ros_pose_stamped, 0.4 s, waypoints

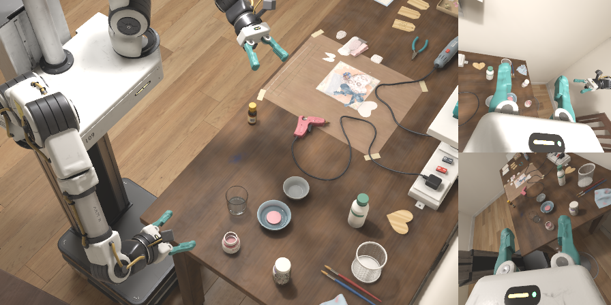R 495 -179 386, 13 89 -44, 94 -25 -23, 72. L 449 242 546, 88 -39 -28, -33 -91 23, 72. Camera 973 -594 1573, -35 45 -82, 80 59 -2
right_pose: {position: {x: 0.4955, y: -0.1793, z: 0.3856}, orientation: {x: -0.707, y: -0.470, z: -0.352, w: 0.394}}
right_gripper: {position: 0.0720}
left_pose: {position: {x: 0.4490, y: 0.2423, z: 0.5457}, orientation: {x: 0.796, y: -0.070, z: 0.568, w: 0.195}}
left_gripper: {position: 0.0720}

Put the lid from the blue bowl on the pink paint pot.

right_pose: {position: {x: 0.4954, y: -0.1792, z: 0.3856}, orientation: {x: -0.707, y: -0.471, z: -0.352, w: 0.394}}
left_pose: {position: {x: 0.5066, y: 0.2421, z: 0.5469}, orientation: {x: 0.684, y: 0.303, z: 0.518, w: 0.413}}
